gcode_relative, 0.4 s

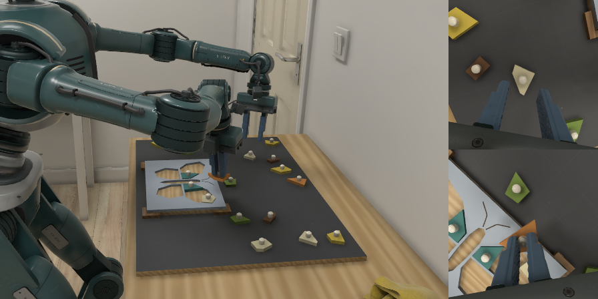R 443 -35 80, 11 19 -98, 84 -54 -1, 11. L 575 207 77, -11 -18 -98, -88 48 1, 35. Base. Camera 281 -1110 571, 15 92 -37, 99 -14 4

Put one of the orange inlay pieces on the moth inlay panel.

T1 G91 G1 X-82.8 Y59.4 Z-3.8 A0.3 B0.1 C28.1 S0.0
